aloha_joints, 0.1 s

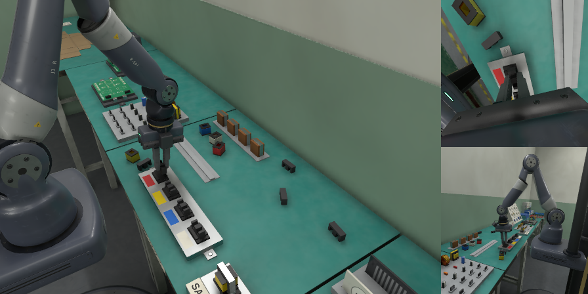R joints -16 37 111 3 40 -76, 365 100 51, -14 0 -99, 99 0 -14, 14. Torso joints 508. Base. Camera 170 -627 618, 38 72 -58, 87 -49 -5
[-0.288, 0.644, 1.931, 0.060, 0.701, -1.334, 0.13, 0.508, 0.000, 0.000, 0.000]

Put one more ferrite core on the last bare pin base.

[-0.284, 0.641, 1.961, 0.060, 0.676, -1.338, 0.00, 0.508, 0.000, 0.000, 0.000]
